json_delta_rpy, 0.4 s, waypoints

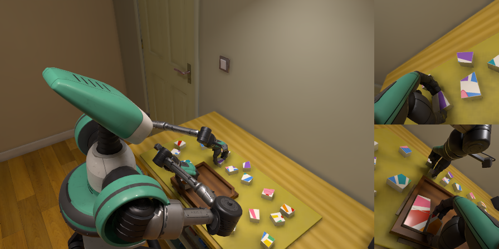R 328 93 66, 1 0 -100, 100 2 1, 37, tips 15 21 124, 24 74 125, 6 73 125, -10 41 60, -21 40 55. L 552 176 42, 0 -1 -100, -94 -35 1, 40, tips 15 -19 124, 24 -74 125, 6 -74 125, -10 -40 65, -21 -39 59. Base. Camera -35 -703 947, 35 76 -55, 90 -43 -2

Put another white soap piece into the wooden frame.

{"right": {"position": {"x": -2.2, "y": 4.1, "z": -6.6}, "grip": 0.37, "ring": {"ring_x": -0.1, "ring_y": 0.2, "ring_z": -0.3}, "little": {"little_x": 0.1, "little_y": -0.2, "little_z": 0.6}}, "left": {"position": {"x": -0.5, "y": -0.2, "z": -0.5}, "grip": 0.22, "thumb": {"thumb_x": 0.0, "thumb_y": -3.8, "thumb_z": 0.1}, "index": {"index_x": 0.0, "index_y": 4.1, "index_z": 0.4}, "middle": {"middle_x": 0.0, "middle_y": 4.2, "middle_z": 0.4}, "ring": {"ring_x": 0.0, "ring_y": -0.4, "ring_z": -0.3}, "little": {"little_x": 0.4, "little_y": 0.0, "little_z": -0.3}}, "base": {"forward": 0.0, "left": 0.1, "turn_left": 0.0}}
